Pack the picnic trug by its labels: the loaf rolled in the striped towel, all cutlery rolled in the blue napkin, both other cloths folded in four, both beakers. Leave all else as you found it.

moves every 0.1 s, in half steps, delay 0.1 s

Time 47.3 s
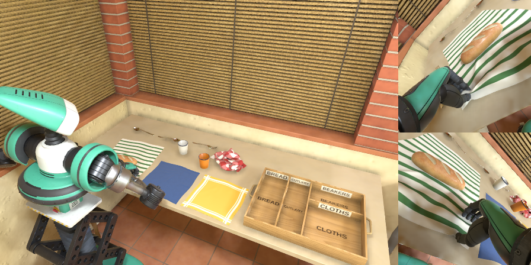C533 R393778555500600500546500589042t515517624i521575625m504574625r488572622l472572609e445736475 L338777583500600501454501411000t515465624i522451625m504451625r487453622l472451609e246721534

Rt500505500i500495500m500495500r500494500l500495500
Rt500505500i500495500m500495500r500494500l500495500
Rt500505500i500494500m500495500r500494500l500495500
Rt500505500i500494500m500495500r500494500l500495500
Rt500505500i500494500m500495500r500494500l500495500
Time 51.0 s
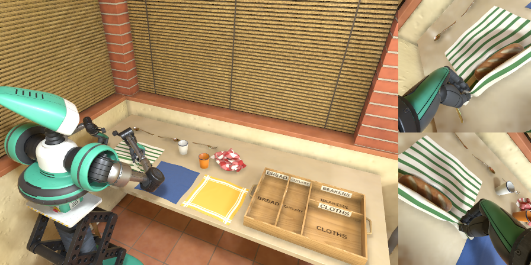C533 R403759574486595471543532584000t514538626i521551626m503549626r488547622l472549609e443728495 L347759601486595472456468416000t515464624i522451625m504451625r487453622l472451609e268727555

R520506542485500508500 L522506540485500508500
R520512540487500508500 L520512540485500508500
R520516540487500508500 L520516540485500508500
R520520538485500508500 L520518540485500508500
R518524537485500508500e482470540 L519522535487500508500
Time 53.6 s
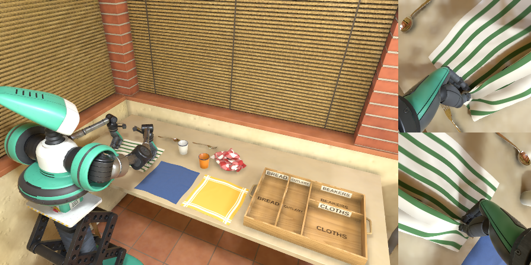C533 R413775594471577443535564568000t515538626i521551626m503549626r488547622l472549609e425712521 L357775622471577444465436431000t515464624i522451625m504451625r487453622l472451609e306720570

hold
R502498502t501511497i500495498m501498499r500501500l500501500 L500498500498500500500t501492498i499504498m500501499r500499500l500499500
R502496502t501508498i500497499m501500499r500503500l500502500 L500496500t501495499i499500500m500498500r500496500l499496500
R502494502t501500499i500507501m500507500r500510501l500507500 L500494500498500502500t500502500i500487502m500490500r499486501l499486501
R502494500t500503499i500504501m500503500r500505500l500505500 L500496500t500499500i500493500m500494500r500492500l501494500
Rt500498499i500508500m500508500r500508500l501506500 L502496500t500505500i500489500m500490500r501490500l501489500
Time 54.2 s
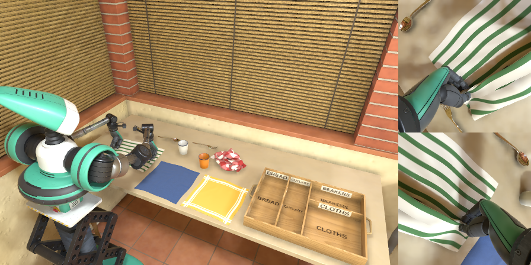C533 R413774595471577443535564568000t515538625i521552626m504553626r488554622l472554609e425712521 L357774622470576442465435432006t515464624i521443626m504444625r487443622l472442610e307719570

R500496500t501501499i500505499m500501500r500501500l500502500 L500496500t500501500i500498499m500497500r501498500l501497499
R500494500t500495499i500508498m500506500r500506500l500507500 L500494500t500506500i500494500m500493500r500493500l500492500
R500492502t500499500i500502500m500501500r500501500l500503500 L500494502t500502500i500499499m500498500r500498500l500497500
R504486511502500498500t500494500i500505500m500506500r500506500l500507500 L505486509505500497500t500507500i500493500m500493500r500493500l500493500
R509478518507500497500t500497500i500502500m500503500r500503500l500503500 L509476518507500495500t500502500i500498500m500498500r500498500l500498500
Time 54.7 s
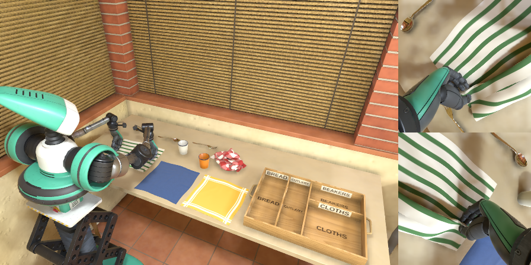C533 R413773596471577443535563569009t515535624i521560626m504559626r488559622l473561609e425711521 L357773623471577443465436432017t515469624i521437625m504437625r488437622l472434609e307718571

R511470522511500496500t500492500i500507500m500508500r500508500l500508500 L510468524511498494500t500507500i500493500m500493500r500493500l500493500
R513466522513500494500t500498500i500501500m500502500r500502500l500502500 L512464524513500494500t500503500i500498500m500498500r500498500l500498500
R509464518515500492500t500494500i500506500m500506500r500506500l500506500 L509466518515500492500t500508500i500493500m500493500r500493500l500493500
R504466511518500491500t500498500i500501500m500502500r500502500l500502500 L504468511518500491500t500502500i500498500m500498500r500498500l500498500
R503470505518500491500t500492500i500507500m500507500r500507500l500507500 L501470506518500491500t500507500i500493500m500493500r500493500l500493500
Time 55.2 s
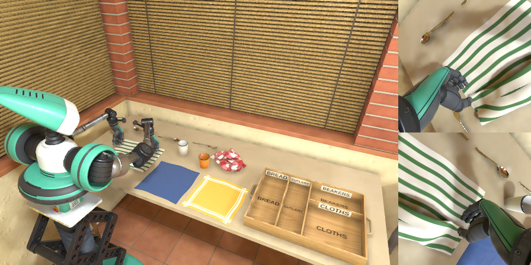C533 R416765601476585454539552576023t515528624i521566625m504566626r488567622l473569609e429710520 L360765628476585453461448424033t515477624i521429625m504429625r487429622l472427610e304717572

R503470505518500491500t500498500i500502500m500502500r500502500l500502500 L501470504518500491500t500502500i500498500m500498500r500498500l500498500
R503472505516500490500t500493500i500507500m500506500r500506500l500506500 L503470505518500491500t500507500i500493500m500493500r500493500l500493500
R503472507516500490500t500498500i500502500m500501500r500501500l500502500 L503472505518500491500t500502500i500498500m500498500r500498500l500498500
R501476504513500492500t500493500i500507500m500507500r500507500l500507500 L501478506513500494500t500507500i500493500m500493500r500493500l500493500
R502482502511500496500t500489500i500510500m500510500r500511500l501507500 L501484504509500495500t500507500i500494500m500494500r500494500l500494500
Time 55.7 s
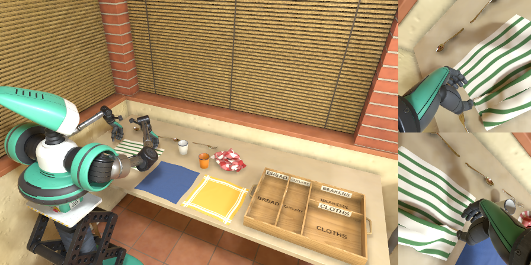C533 R417758603484593467542537583036t515522624i521572625m504572626r488573622l472575609e435712516 L361758630483593467458463417045t515483624i521423625m504423625r487422622l472420610e297719570

R502490502i500510500m500510500l500510500 Lm500495500
L500496500502500498500
hold
hold
Lt501500500
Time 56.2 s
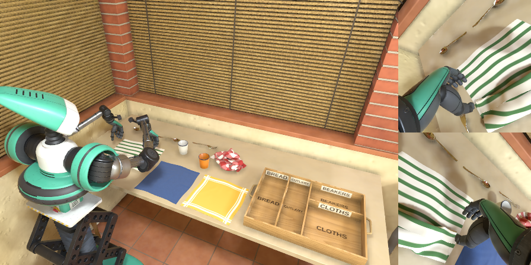C533 R417757603484594469543535584055t514512624i521582625m504582626r487583622l472585609e436712515 L361757631485594469457466416056t514489624i521418625m504418625r487417622l472415610e296720570

Lt516492501i500490499m500496501r500499500
Lt542472494i502472494m500480502r499489500l499497499
Lt553448479i504452482m500455496r498474498l496489496
Lt538433461i505452475m500441481r497456488l491473486
Lt497430454i503469479m501452476r496452477l490471482
Lt485454468r497467480l493476482
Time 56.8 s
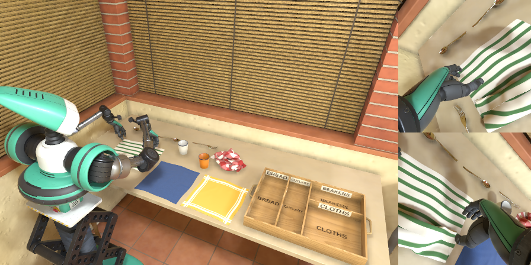C533 R417757603484594469543535584056t514512624i521582625m504582626r487583622l472585609e436712515 L361757631484594469457466416051t574429597i526365605m504363617r485381616l466396602e296720570

Lt486480486i501495495m500491491r499485489l496488488
Lt492495498r499495495l499494494
Lt497499500m500499498r500497497l499498497
Li500499499 B505500500
Lt501500500i500499498r500499499l500499498 B513500500
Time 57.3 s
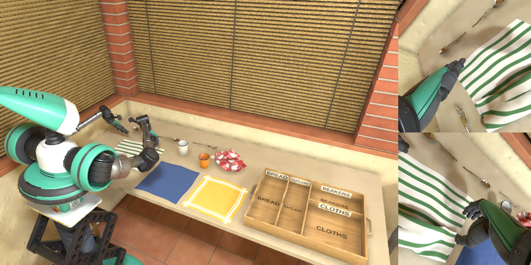C533 R417757603484594469543535584056t514512624i521582625m504582626r487583622l472585609e436712516 L361757631485594469457466416029t556396574i527356597m504347602r482355598l460378586e297720571

Lt499500500l500498498 B522500500
Lt499500500 B527500500
L503504505i500499498 B529500500
Lt498499500l499498498 B527500500
Lt497499500 B522500501
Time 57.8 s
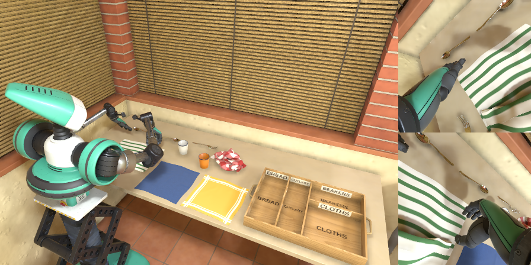C533 R422757614484594469543535583056t514512624i521582625m504582626r487583622l472585609e440712525 L366757641484594469457465416029t556397574i527358599m504347602r482355598l460377585e301720580

Lt498499500 B514500501
Lt501500500
hold
hold
Lt501501500
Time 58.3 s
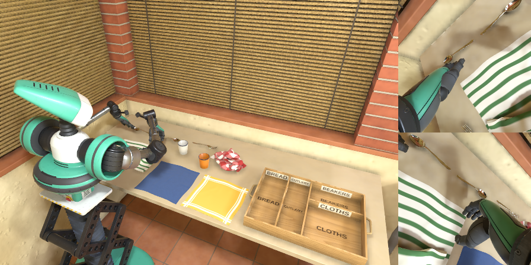C533 R425757619484594469542535584056t514512624i521582625m504582626r487583622l472585609e443712531 L368757646484594469457465416028t555396574i527359600m504347602r482355598l460377585e304720585

hold
Lt500501500
Lt500499500
hold
hold
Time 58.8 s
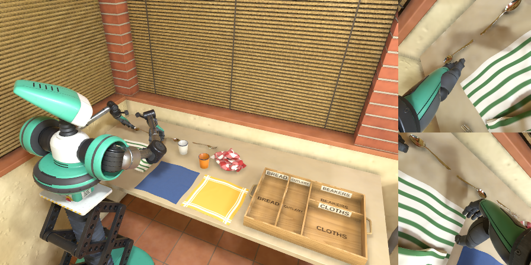C533 R425757619484594469542535584056t514512624i521582625m504582626r487583622l472585609e443712531 L368757646485594469457466416029t556396574i527359600m504347602r482355598l460377585e304720586

hold
R505496493502500498500m500501500 L502500488504500499500
R512490486505500497500t501498500i500502500m500502500r500502500l500502500 L504500474511500496500
R518484477509500495500t500496500i500504500m500504500r500504500l500503500 L506500460515500492500
R523482469511498496500t500498500i500502500m500502500r500502500l500502500 L508500451520498491500
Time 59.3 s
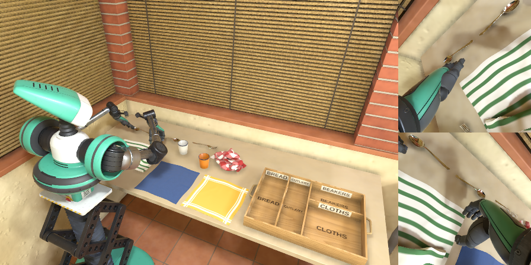C533 R426755617486595471543532584058t515511624i521583625m504583626r487584622l472586609e447714527 L369757643486596474457471415028t556396574i527359600m504347602r482355598l460377585e299723583

R528480464513498494500t500494500i500505500m500506500r500506500l500504499 L509502441522498489500
R530478462513500494500t500498500i500502500m500502500r500502500l500502500 L512502435524500488500
R530478462513500492500t500493500i500507500m500507500r500507500l500506498 L511504433524500488500
R529478460511498492500t500498500i500502500m500502500r500502500l501501500 L511506433524498488500
R529480460511498494500t500493500i500507500m500507500r500507500l500505498 L511508431524498488500
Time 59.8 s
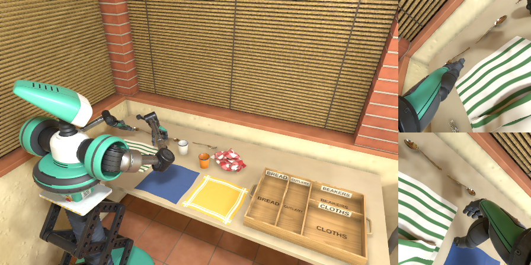C533 R434750609492598483544518588071t515504624i521590625m504590626r487591622l472591608e457717515 L372757628497600496456495410028t556396574i527359600m504347602r482355598l460377585e287730573

R531480460509500495500t500497500i500502500m500502500r500502500l500504499 L509512431524500488500
R531484460507500497500t500494500i500506500m500506500r500506500l500506497 L508518426524500488500
R531484460507500497500t500497500i500503500m500503500r500503500l500503499 L504526424524500488500
R529486458507500497500t500495500i500505500m500505500r500505500l500504498 L502530421524500488500
R531484458507500497500e530488450 L501534419524500488500
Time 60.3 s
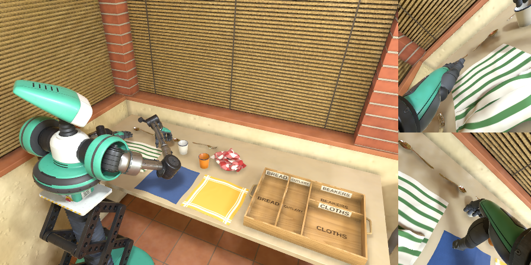C533 R441746600495599491544510589084t515498624i521596626m504596626r487597622l472597606e464717505 L375761612508598516457518412028t556396574i527359600m504347602r482355598l460377585e279735563

R529486458505500497500t500496500i500504500m500504500r500504499l500503499 L503536419526500488500
R531486458505500497500 L503536419526500488500e475514443
R529488460505500497500t500497500i500503500m500503500r500503500l500503499 L502534423524500490500
R526488464505500497500t501497499i500502499m500503499r500503500 L501532431522500491500
R521490469504500499500 L501532443515500492500
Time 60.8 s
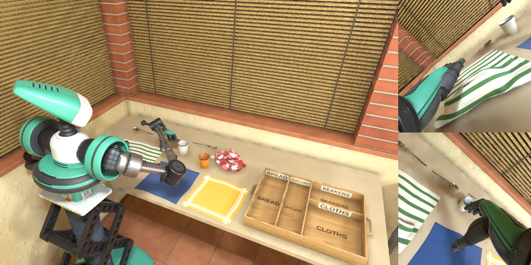C533 R450742588499600497544503590096t514491624i521603625m504601626r487602622l472601604e471714489 L376769590519590540461544419028t556396574i527359600m504347602r482355598l460377585e271740545

R518490475504500499500i500502500m500502500r500502500l500502499 L497530457511500494500
R515494480502500498500i500504499 L495526471507500497500
R510494487502500498500 L495522483
R505498493 L497514491
hold
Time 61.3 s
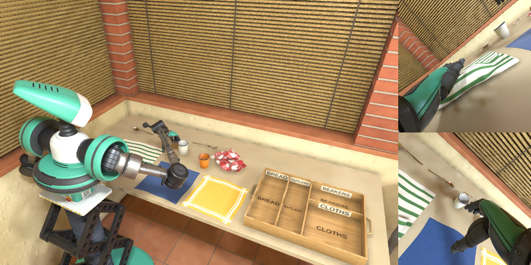C533 R454741583500600500544500590096t515490624i521604625m504604626r487605622l472603603e473712483 L375776581523586547463552423028t556396574i527359600m504347602r482355598l460377585e269740539

hold
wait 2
L500500502
L500502502
L500504500
L500504500
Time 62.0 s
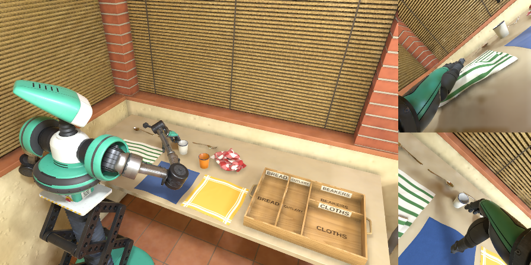C533 R454741583500600500544500590096t515490623i521604625m504604626r487605622l472603603e474712482 L375777581523586546463552423028t556396574i527359600m504347602r482355598l460377585e269740539

L500504500
L500504500
L500504500
hold
L500502500
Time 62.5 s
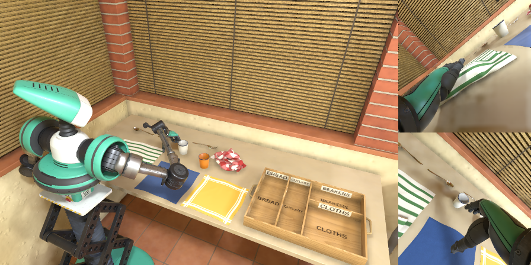C533 R454740583500600500544500590096t515490623i521604625m504604626r487605622l472603603e474712482 L375778581522586546463552423028t556396574i527359600m504347602r482355598l460377585e270741539

L500504500
L500504500
L500504500
hold
L500502500
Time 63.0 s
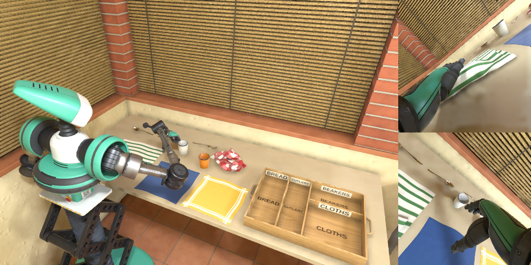C533 R454740583500600500544500590096t515490623i521604625m504604626r487605622l472603603e474712482 L375779581522586546463552423028t556396574i527359600m504347602r482355598l460377585e270741539

L500502500
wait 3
L498500500
L498502500
L500506500
L500510500
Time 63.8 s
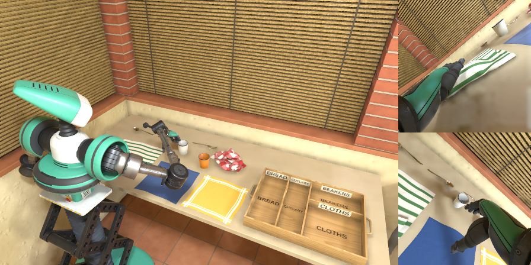C533 R454740583500600500544500590096t515490623i521604625m504604626r487605622l472603603e474712482 L375779581522586546463552423028t556396574i527359600m504347602r482355598l460377585e270741539

L500510500
L500510500
L500510500
L500512500
L500512500
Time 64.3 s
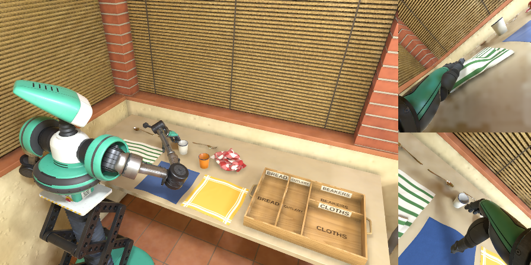C533 R454740583500600500544500590096t515490623i521604625m504604626r487605622l472603603e474712482 L375782581523586546463552423028t556396574i527359600m504347602r482355598l460377585e270741538

L500512500
L500512500
L500510500
L500510498i500498497
L500512498i500498497
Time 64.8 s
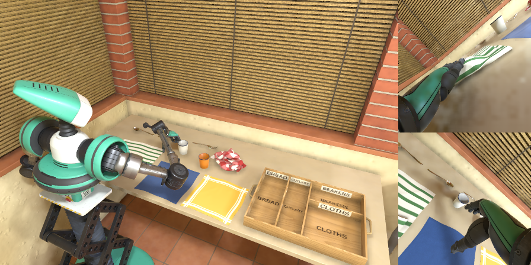C533 R454740583500600500544500590096t515490623i521604625m504604626r487605622l472603603e474712482 L375785582523585547463552423029t556396574i527357598m504347602r482355598l460377585e271741538

L500498500i500498497
Li500500498
Li501498496
Li501498496
hold
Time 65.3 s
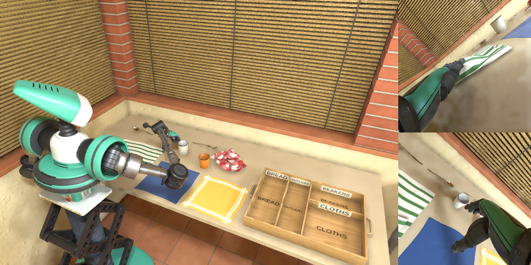C533 R454741583500600500544500590096t515490623i521604625m504604626r487605622l472603603e474712482 L375785581523586547463552423029t556396574i527356596m504347602r482355597l460377585e271741538

Li500498496
Li500498495
L500502500i500497494
Li500497495
L500502500i500499498
L500504502
L503504507
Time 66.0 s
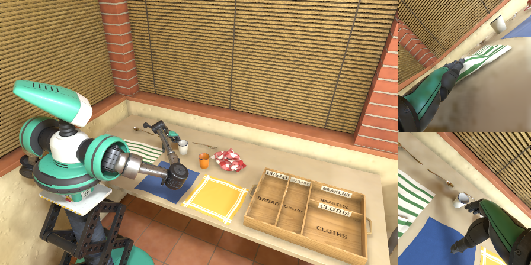C533 R454740583500600500544500590096t515490623i521604625m504604626r487605622l472603603e474712482 L375785582523586547463552423030t556396574i527355596m504347602r482355597l460377585e271742538

L506504513
L507504517i501499498r500501501
L507504517
L507504517i501499498
L507502517
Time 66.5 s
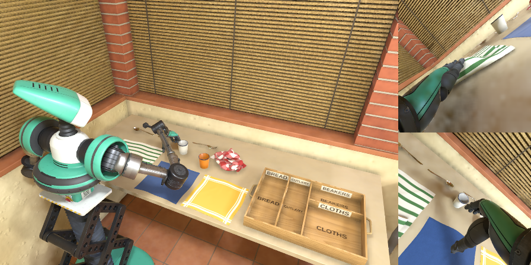C533 R454740583500600500544500590096t515490623i521604625m504604626r487605622l472603603e474712482 L377785585523585547463552423030t556396574i527355595m504347602r482355597l460376585e272742538

L507502517i500500498l500499498
L509504518i500499497
L509504518i500498496
L507502517i501498495l500499498
L507502517i501497494l500499498
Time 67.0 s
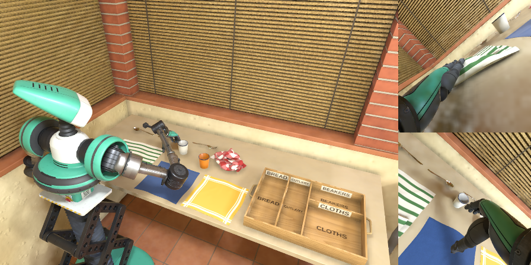C533 R454740582500600500544500590096t515490623i521604625m504604626r487605622l472603603e474712482 L379785589523585547463552423030t556396574i527355595m504347602r482355598l460376584e274743540

L507502517i501497493l500499497
L507502517i500499498l500499496
L507502517i499502502l500499496
L509500518i499504505l500501501
L508500515i499503505l500503505
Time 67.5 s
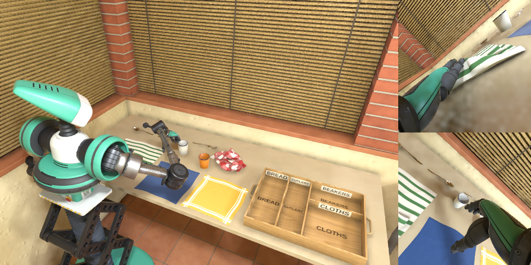C533 R454740583500600500544500590096t515490623i521604625m504604626r487605622l472603603e474712482 L381786594523586546462552423030t556396574i527355594m504347602r482355598l460375581e277744542

Li500502503
Lt500501501l500501502
hold
hold
hold
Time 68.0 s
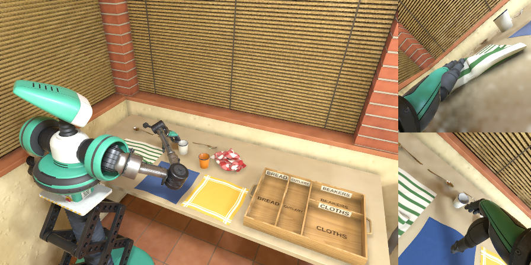C533 R454740583500600500544500590096t515490623i521604625m504604626r487605622l472603603e474712482 L382786595523586547463552423030t556396574i527357597m504347602r482355598l460377585e278744543

Lt499500501
L502502502
L505502509
L508502515
L507502517
L509502520
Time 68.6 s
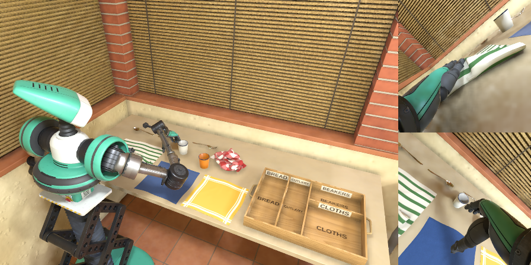C533 R454740583500600500544500590096t515490623i521604625m504604626r487605622l472603603e474712482 L383786596523586547463552423029t555396574i527357597m504347602r482355598l460377585e279744543

L509502520
L509502518
L507502517
L509502518
L509500518
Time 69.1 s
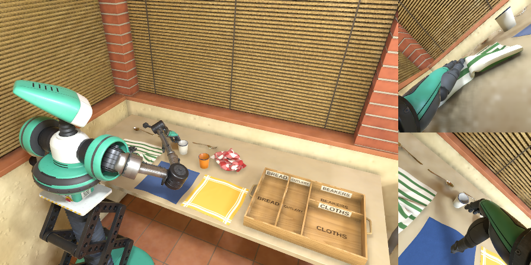C533 R454740583500600500544500590096t515490623i521604625m504604626r487605622l472603603e474712482 L385786601523585547463552423029t555396574i527357597m504347602r482355598l460377585e282745545

L509500518
L507502519
L509502520
L509502518
L509500518
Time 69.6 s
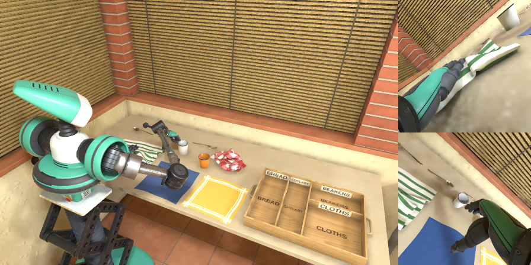C533 R454740583500600500544500590096t515490623i521604625m504604626r487605622l472603603e474712482 L388786606523585547463552423029t555396574i527357597m504347602r482355598l460377585e285745547

L507500517
L509502520t500501502
L509502518
L509502518
L509502518t500501501
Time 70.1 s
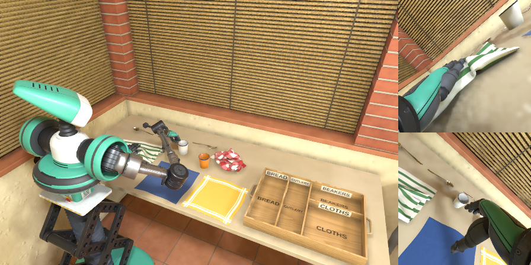C533 R454740583500600500544500590096t515490623i521604625m504604626r487605622l472603603e474712482 L390786611523585547463552423029t555396575i527357597m504347602r482355598l460377585e288746549

L509502518
L507502517t501501501
L508502515
L504502511
hold
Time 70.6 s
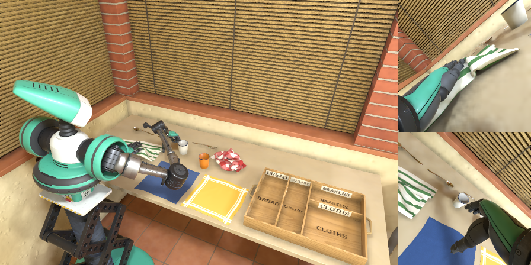C533 R454740583500600500544500590096t515490623i521604625m504604626r487605622l472603603e474712482 L392786615523585547463552423030t556396575i527357597m504347602r482355598l460377585e290746551

hold
L498478500496500501500
L496456497493500503500
L492436497489500506500
L483430493485498508500t500499499
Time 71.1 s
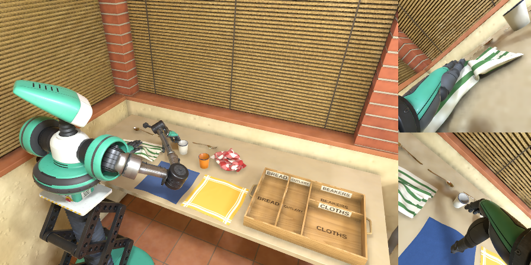C533 R454741583500600500544500590096t515490623i521604625m504604626r487605622l472603603e474712482 L391781615521587544462549421030t556397575i527357597m504347602r482355598l460377585e288745553

L473430494480494509500e485482528
L462438496476492510500
L458442497474492510500t501500500
L456442499474490510500
L454442499474490510500
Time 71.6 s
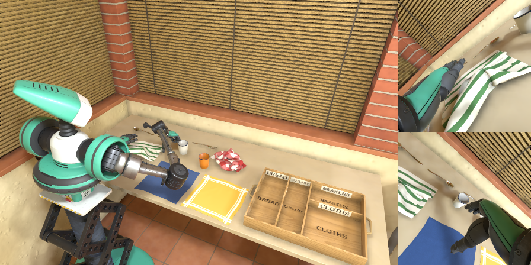C533 R454741583500600500544500590096t515490623i521604625m504604626r487605622l472603603e474712482 L382764613512596527464530412030t557397574i527357597m504347602r482355598l460377585e285740559

L456440497474490512500t499500500
L456442497474490512500t498499500
L458444497474490510500
L464454498478492509500t499500500e508484526
L474466500485494508500
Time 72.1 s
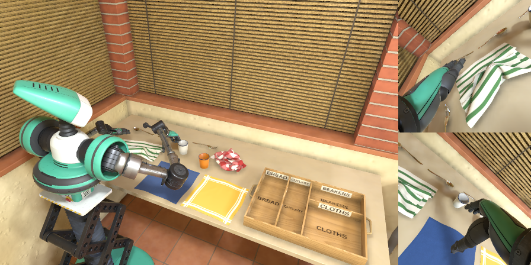C533 R454740583500600500544500590096t515490623i521604625m504604626r487605622l472603603e474712482 L371750611502600505470506405030t556396575i527357597m504347602r482355598l460377585e286737565

L486482502491496505500t499500500
L496494499
Lt500499500
hold
hold
